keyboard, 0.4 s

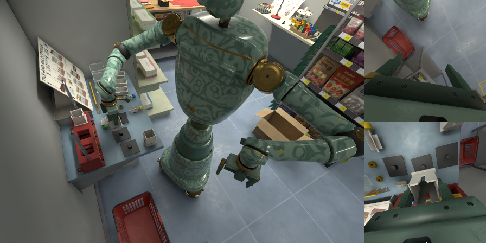R -279 751 608, 0 100 0, 47 0 -88, 55. L 270 655 274, -1 100 0, 92 1 -39, 110. Base. Camera 1680, 8 77 63, 99 -10 0

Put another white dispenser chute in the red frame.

R> a82 r23 s28 x10
